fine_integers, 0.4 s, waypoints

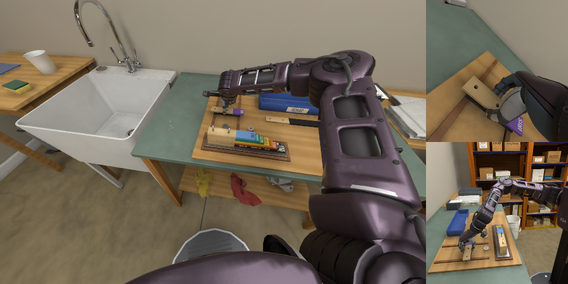R 624 -160 890, 0 -1 -100, 94 -33 0, 29, tips 12 18 104, 20 59 105, 5 59 105, -8 35 48, -18 35 43. Base. Camera 126 -15 1304, 61 -11 -79, -18 -98 0
62438,-15956,88985,25561,18188,-124,2906,1237,1773,10428,1992,5941,10526,505,5937,10526,-827,3481,4752,-1835,3506,4309,0,0,0

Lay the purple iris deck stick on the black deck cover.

62400,-15911,88575,25540,18173,-63,1457,1304,3285,10081,1900,5136,10336,494,5242,10288,-829,3536,4741,-1787,3432,4374,-4,6,0
